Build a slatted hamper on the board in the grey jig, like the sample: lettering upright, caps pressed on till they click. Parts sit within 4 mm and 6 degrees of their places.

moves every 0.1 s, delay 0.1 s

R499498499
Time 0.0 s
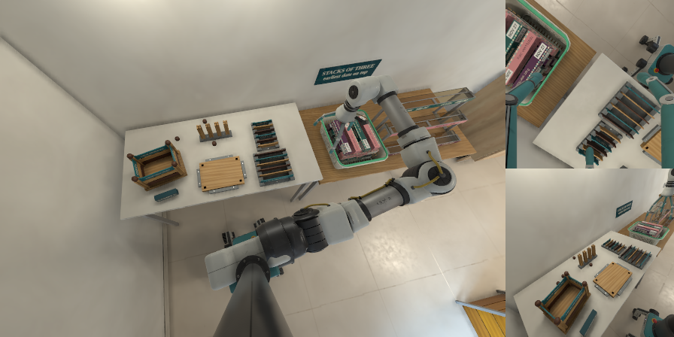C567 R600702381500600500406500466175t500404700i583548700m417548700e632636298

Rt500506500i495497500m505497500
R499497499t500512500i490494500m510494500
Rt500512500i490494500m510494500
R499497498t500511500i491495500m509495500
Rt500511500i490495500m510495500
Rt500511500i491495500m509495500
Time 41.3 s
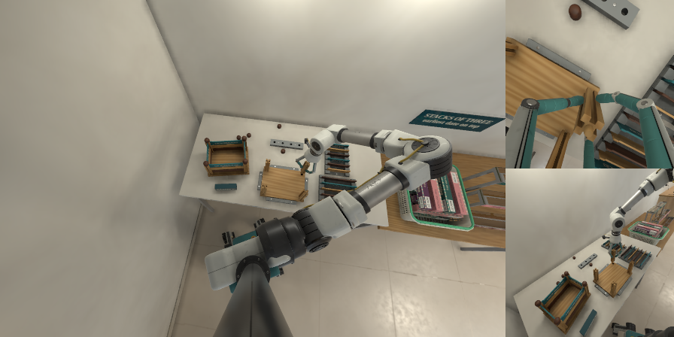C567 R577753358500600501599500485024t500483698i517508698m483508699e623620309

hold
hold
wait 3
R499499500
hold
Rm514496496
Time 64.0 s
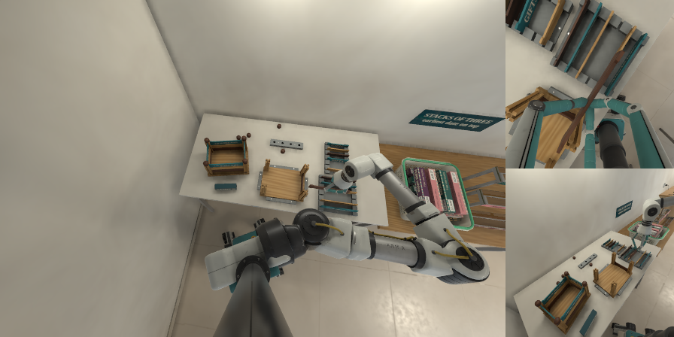C567 R598736322501600502486502401001t500490699i503503699m495503698e638644244

R419471502e506510571
R418472502e501511585
R419473502500500500500e494513596
R425479502
R434489502
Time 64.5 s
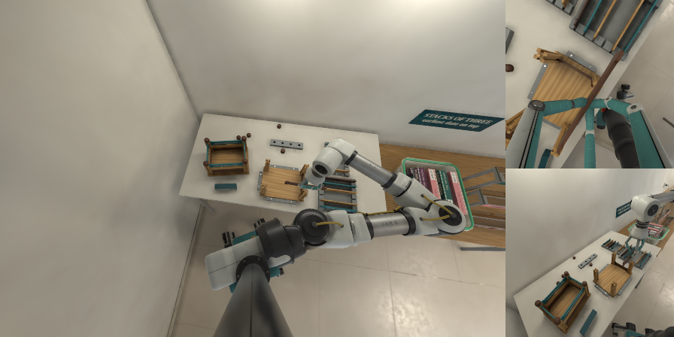C567 R565725323501600502486502401001t500490699i503503699m495503698e639649277

R449512500
R465534499
R481542498
R491538498501500501500
R497523498
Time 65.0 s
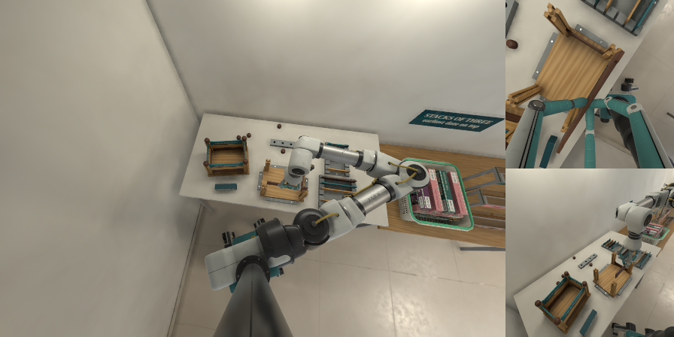C567 R545731323501600501486502401001t500490699i503503699m495503698e631653306

R499511498
hold
hold
hold
hold
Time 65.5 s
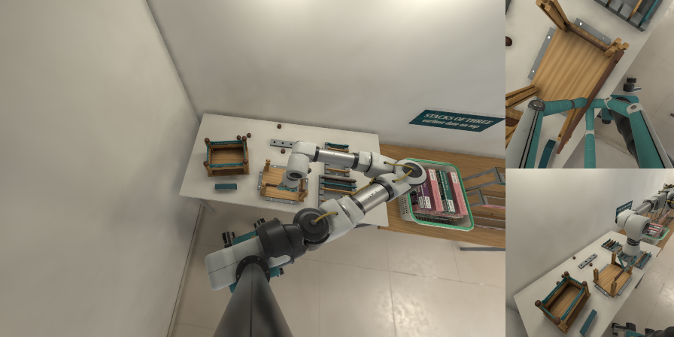C567 R545737324500600503486503401001t500490699i503503699m495503698e630654307

hold
R499499498
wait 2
R501499497500500499500
R502499497501499498500
R502501497
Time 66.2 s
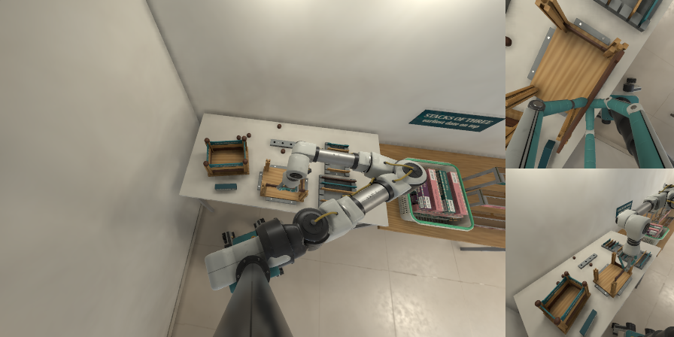C567 R545737323501600502486503401001t500490699i503503699m495503698e630654307

R500503498
R500507498500500499500
R499510499
R499515499
R499521499t500516494i483489492
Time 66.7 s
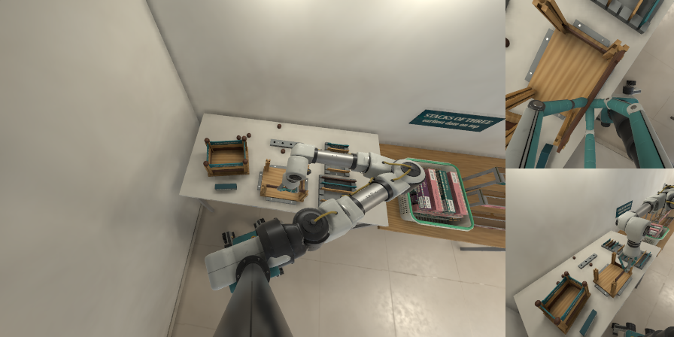C567 R546740323503600503487503401001t500490699i503503699m495503698e630655308

R499531498
R499539499
R499545498
R499547499i482488490
R499544498
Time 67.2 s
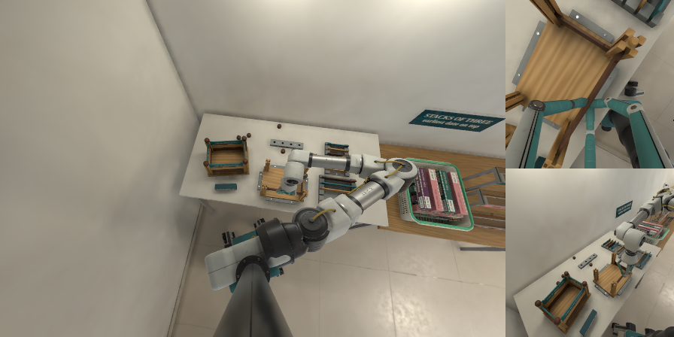C567 R546755323503600503486503401001t500490698i503504699m495504698e628658311

R500539498
R499529498
R500520498
R499510499
hold
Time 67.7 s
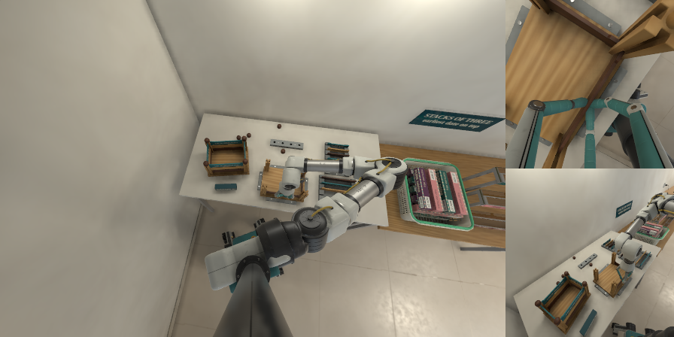C567 R546769323503600503486503401001t500490698i503504699m495504698e626663314

hold
hold
Rt500508498i491494496m509495497
Rt500499500i499500500m500500501
Ri501500500m499500500
R499497499t500499500i501500500m499500500
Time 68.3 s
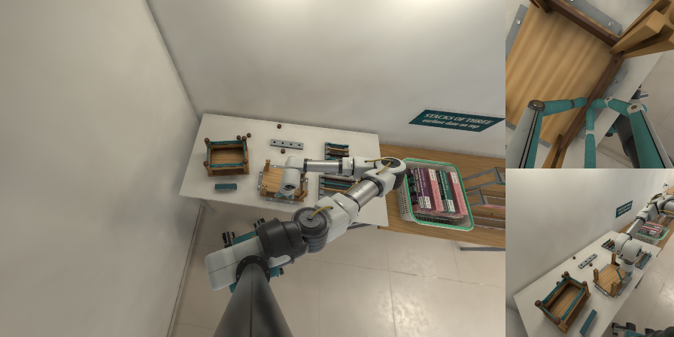C567 R546769323503600503486503401005t500488699i504505699m494505699e626664314

R499491499t500499499i502501499m498501499
R499482499t500498499
R500465499t500494500i510504500m494503500
R501448499t500494501i509504501m494503501
R506433500t500497501m495502501
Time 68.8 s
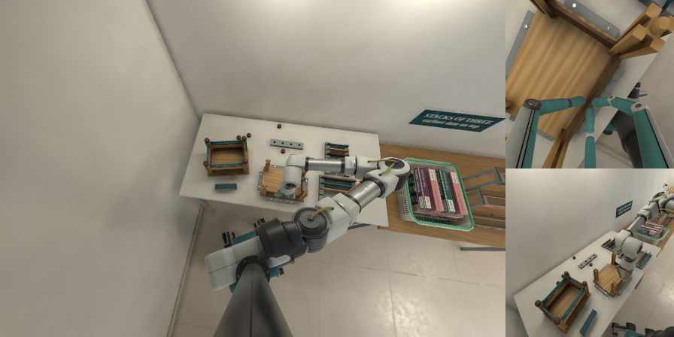C567 R546760323502600503486504401019t500482699i513508699m488508699e628660311

R512428501t500501501i502500500m497501501
R524440504
R536459508499500500500
R552482513499500501500e523481427
R565499517499500501500e519483422
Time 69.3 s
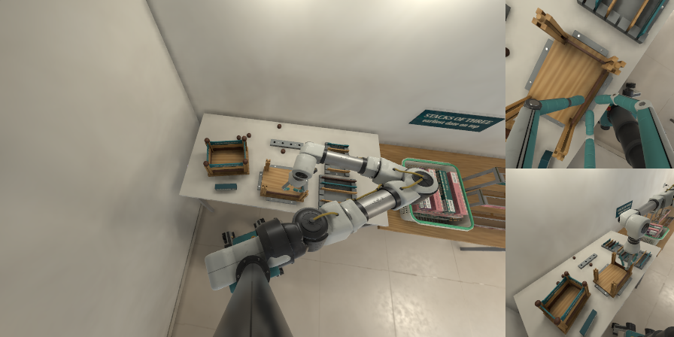C567 R555739326502600503487503401021t500483700i515508699m486509699e635652298

R574510519e514486424
R578514520499501501500e508486436
R580514521e504489447
R580514521e501490461
R581514521e500493471
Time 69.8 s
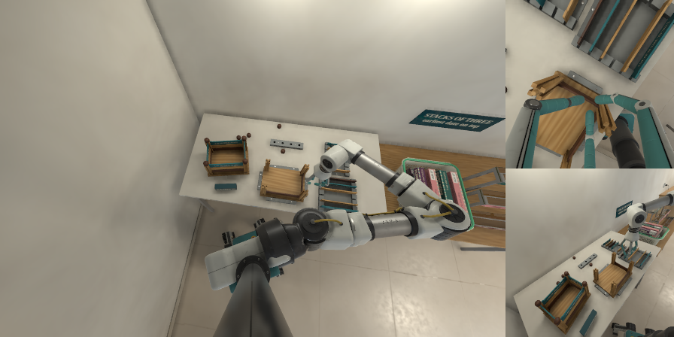C567 R585743334500600501486501401021t500483700i515508699m486509699e640645270

R581514521500500500500e500496481
R580514522e500500490
R578516521500500500500e500504500
R568526518e500507510
R556538515e501510517
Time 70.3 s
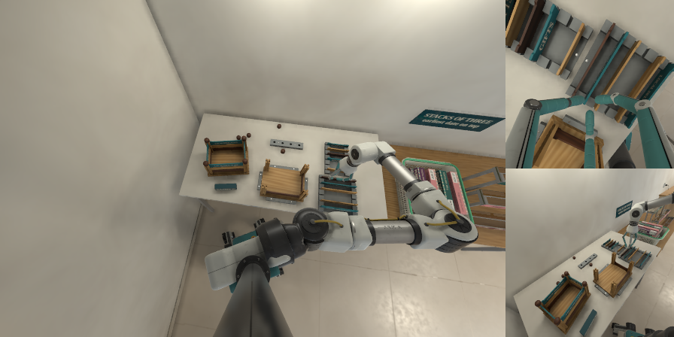C567 R619750344499600500485500401021t500483700i515508699m486509699e640644263

R536548509500500499500e500510525
R520550506e500512525
R507544501e499510523
R502531500
R499518499
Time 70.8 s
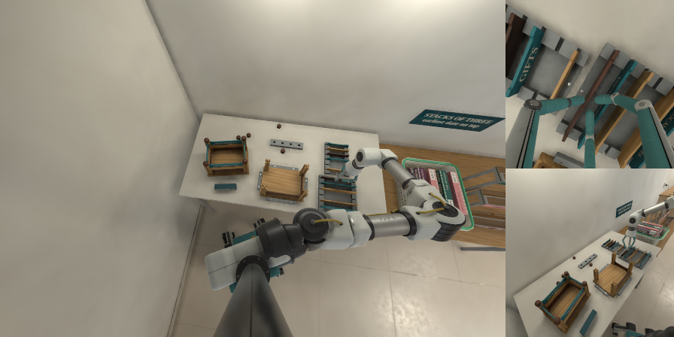C567 R631769347500600500485499401021t500483700i515508699m486509699e639648270

hold
hold
hold
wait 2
R498500499t500503500i498499500m502499500
R498501500t500505500i496498500m504497500
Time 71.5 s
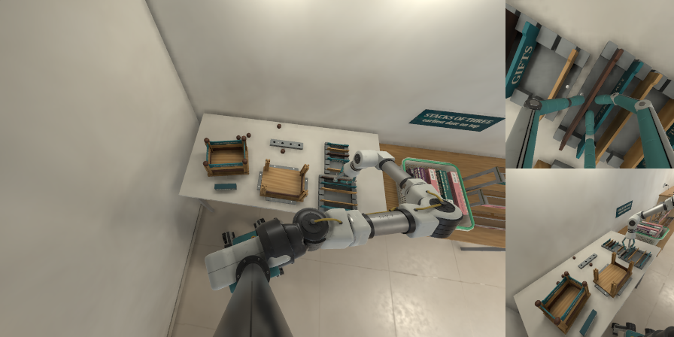C567 R631772347500600500485500401021t500483700i515508699m486509699e639648273

Rt500505500
Rt500505500i496498500m504497500
Rt500505500i496498500m504498500
R499499499t500501500m501500500
Ri496497500
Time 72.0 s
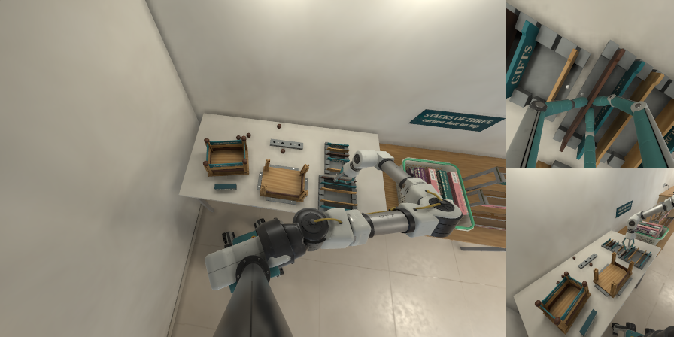C567 R631773347500600500485500401009t500489700i509506700m491506700e639649273

Rt500499499i496497500
Ri496497500m499500500
R498498499t500502499i499499499m501499499
R498492499t500509497i493495496m509494496
R499483499t500515495i486490493m516490493
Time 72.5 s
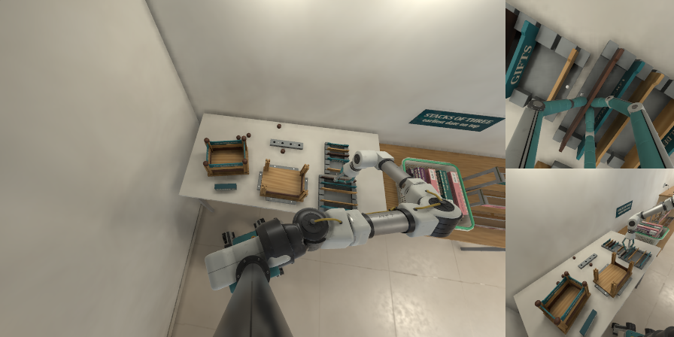C567 R631772347500600500485500401005t500489699i505505699m493505698e639649273

R499470499t500518494i482487491m518489492
R498457499t500517494m515489493
R496441499e501494476
R493429500500501500500i484486491
R486423501
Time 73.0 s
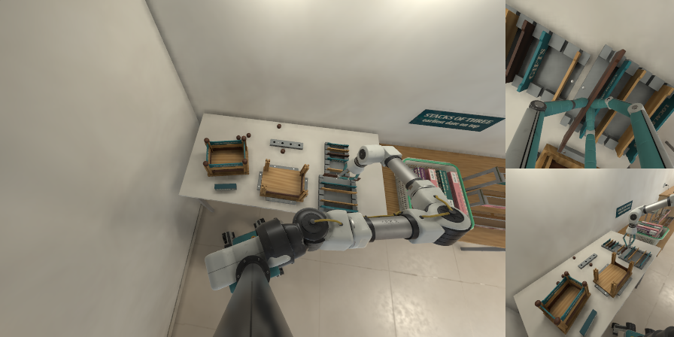C567 R631757347500600500485500401002t500491699i504504698m495504698e640646267

R477426502500500500500
R464441505e500497498
R452459507
R438473509500500500500i485485491m514488493
R428480511
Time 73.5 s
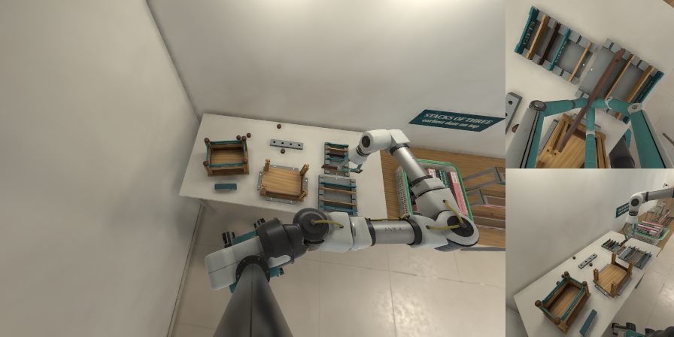C567 R618732349500600501485501401002t500491699i504504698m495504698e640644263

R421482512
R419483512e497511547
R419483512e494514553
R419483512501500500500
R419482512t500516494i486484492m513487493
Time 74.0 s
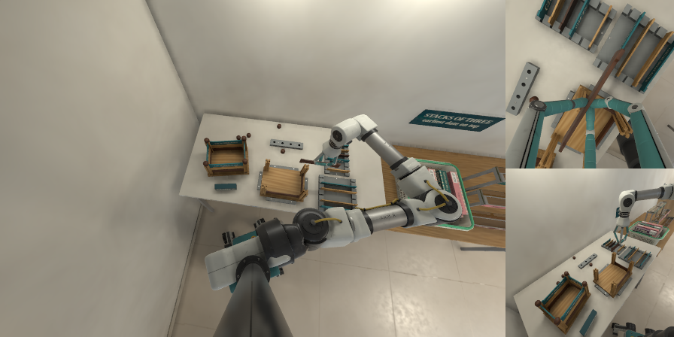C567 R583724355500600501485501401001t500491699i504504698m495504698e638648285

R421483511
R427489510
R436500509
R451521506
R467539503
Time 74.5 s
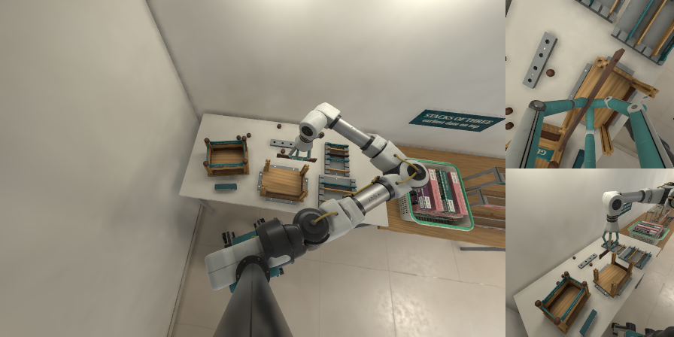C567 R556722359501600502485502401001t500490699i504503698m495503698e630652307

R483544500501500501500
R493537499
R498523498
Ri487484492m512488494
R499502499
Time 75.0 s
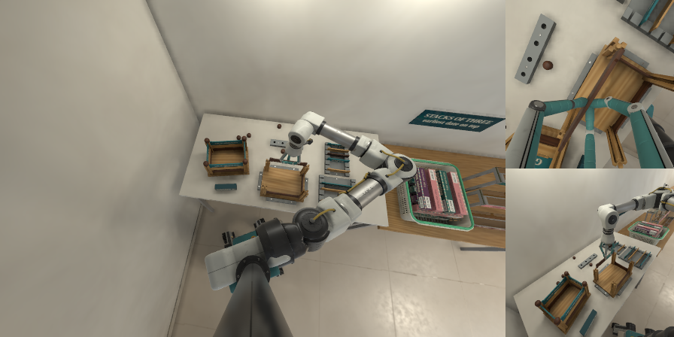C567 R550736360500600502485502401001t500490699i504503698m495503698e626656314

hold
Ri482489491m516490492
hold
R500499499
R501499499500500501500
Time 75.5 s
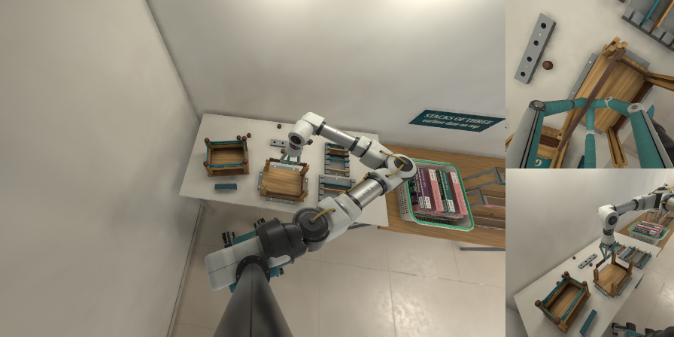C567 R550737360500600503485503401001t500490699i503504698m495504698e626657314

R502500499
R502502499
R501504499
R500508499
R499513499
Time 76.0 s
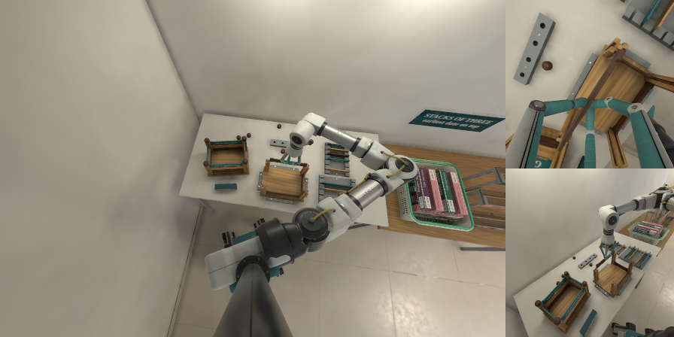C567 R551738360499600502485502401001t500490699i503504698m495504698e627656313

R499518499
R499526499i483487491
R499535498
R499542499
R499546498501500500500
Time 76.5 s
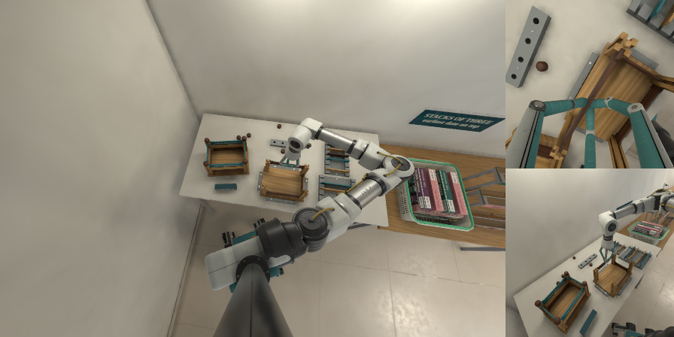C567 R551749360499600502485502401001t500490699i504504698m495504698e626658314

R500545499e496508505
R499542498e495508506
R499534499
R500525499
R500515498
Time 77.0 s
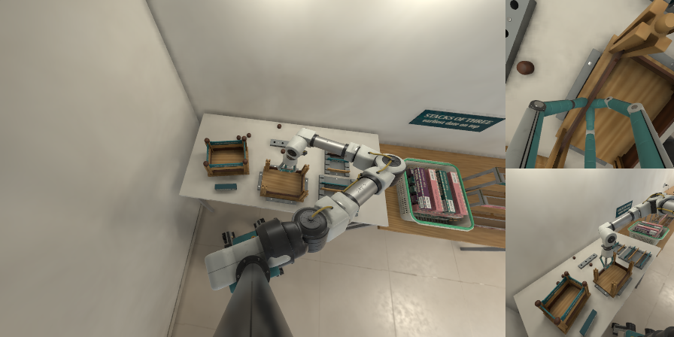C567 R551766360499600503485503401001t500490699i504504698m495504698e624662317

hold
hold
R499499499
hold
hold
Rt500508497i491494496m508495496
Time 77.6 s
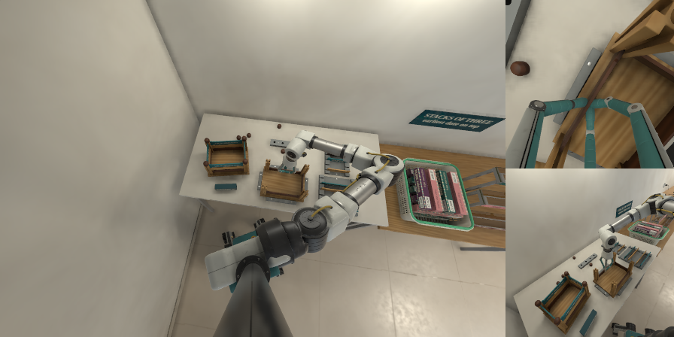C567 R551769360499600503485503401001t500490699i504504698m495504698e623664317

R499498499t500499500i499500500m500500501
Ri501500500m499500500
R499497499t500499500i501500500m499500500
R499492499t500499500i502501500m498501500
R499483499t500498500i502501500m498501500
R500468499t500494500i509504500m493503500
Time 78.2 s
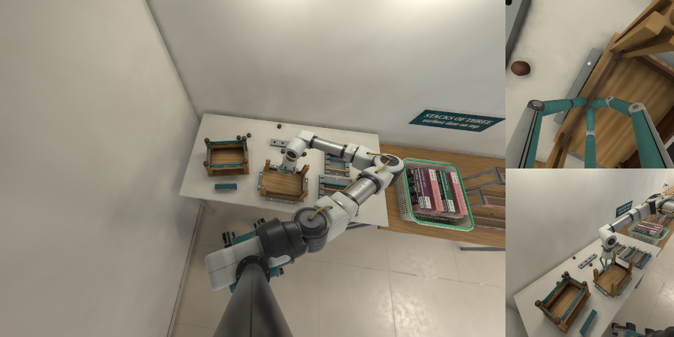C567 R551769360499600503485503401007t500487699i506505699m493505698e623663317

R503454500t500495500i508503500
R511441502t500498500m495502501
R522435505
R539442511499500500500
R554456516m499500500
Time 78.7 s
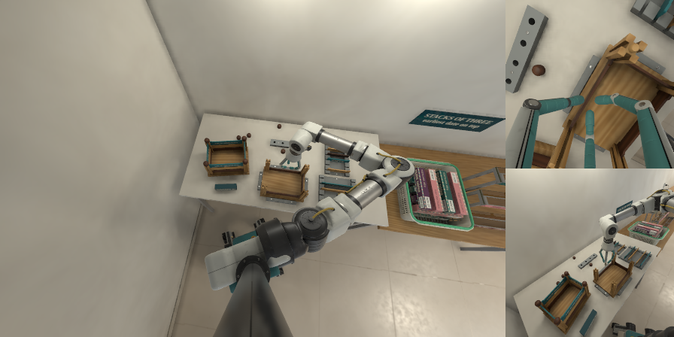C567 R554750361499600503485503401021t500483699i514509699m486509699e628658312

R566477520
R571494522499500499500
R573506523i501500500
R573512523
R574515523499500499500
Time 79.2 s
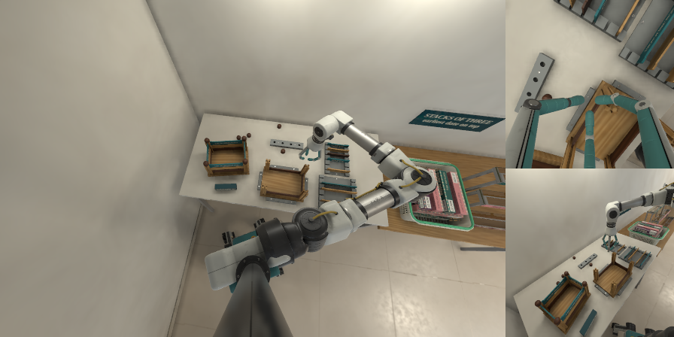C567 R580741370499600502485502401022t500483699i514509699m485509699e634652299

R574516522
R574516522
R573516523
R573516522
R571517522500500499500
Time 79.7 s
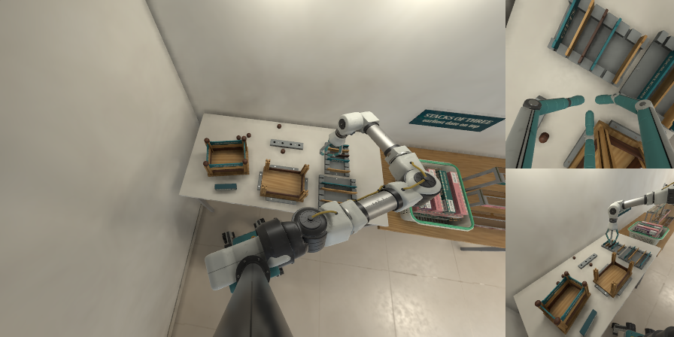C567 R614748381499600500485500401022t500483699i515509699m485509699e634651297

R564526519
R552536516
R534543510
R518544505
R506537501
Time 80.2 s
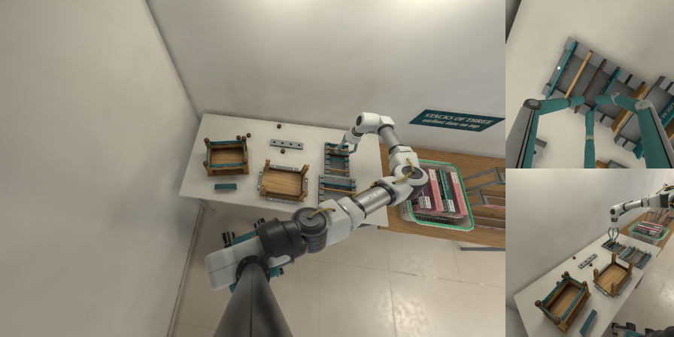C567 R636760388499600499485499401022t500483699i515509699m485509699e631656304

R501528499
R500516498
hold
hold
hold
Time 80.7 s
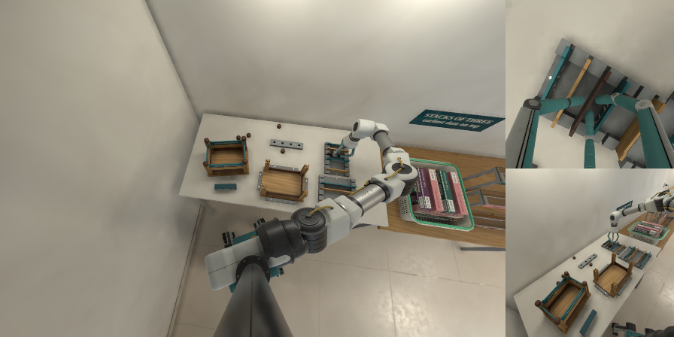C567 R638772389500600500485500401022t500483699i515509699m485509699e629660307

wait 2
R498499498t500504500i497498500m504498500
R497501497500499500500
Rt500504500i497498500m504498500
Rt500504500i497498500m504498500
Rt500504500i497498500m504498500
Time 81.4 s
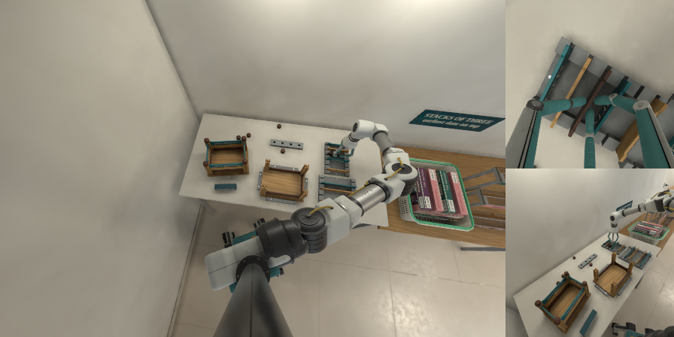C567 R638773388500600500486500401014t500487699i512507699m489507699e629660307

Rt500504500i497498500m504498500
Rt500499500i496498500m499500500
Rm499500500
Ri496497500
R499497498t500501500i500499500m501499500
